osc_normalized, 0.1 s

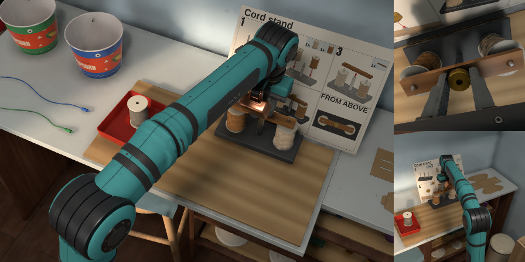R 773 71 140, 0 0 -100, 31 -95 0, 29. Camera 73 -390 1123, 42 43 -80, 72 -70 1

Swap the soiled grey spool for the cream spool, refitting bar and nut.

[0.000, 0.000, 0.000, 0.000, 0.000, 0.000, 1.00]
